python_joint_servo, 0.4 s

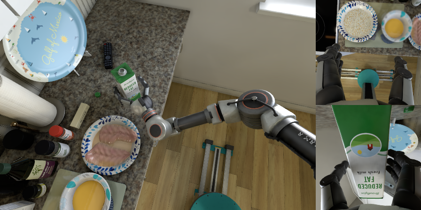R joints 41 50 -72 75 -37 -69 30, 722 -550 125, 77 -64 0, 64 77 0, 94, tips 0 -59 145, 23 52 146, 0 52 146, -23 52 146. L joints 118 22 -116 104 -95 64 -7, 562 74 241, 44 0 -90, 0 -100 0, 126, tips 0 76 145, 23 -74 147, 0 -74 147, -23 -74 147. Torso joints 820. Camera 505 -274 712, 11 -35 -93, -96 -27 -2
right.servo_j([0.721, 0.868, -1.258, 1.302, -0.638, -1.196, 0.515])
right.gripper.move(0.094)
right.move_thumb(0.000, -0.059, 0.145)
right.move_index(0.023, 0.052, 0.146)
right.move_middle(0.000, 0.052, 0.146)
right.move_ring(-0.023, 0.052, 0.146)
left.servo_j([2.056, 0.381, -2.032, 1.807, -1.650, 1.125, -0.130])
left.gripper.move(0.126)
left.move_thumb(0.000, 0.076, 0.145)
left.move_index(0.023, -0.074, 0.147)
left.move_middle(0.000, -0.074, 0.147)
left.move_ring(-0.023, -0.074, 0.147)
torso.move(0.820)

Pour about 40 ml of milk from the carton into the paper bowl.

right.servo_j([0.722, 0.867, -1.258, 1.296, -0.638, -1.191, 0.516])
right.gripper.move(0.079)
right.move_thumb(0.000, -0.052, 0.145)
right.move_index(0.023, 0.044, 0.146)
right.move_middle(0.000, 0.044, 0.146)
right.move_ring(-0.023, 0.044, 0.146)
left.servo_j([2.056, 0.378, -2.032, 1.806, -1.648, 1.128, -0.129])
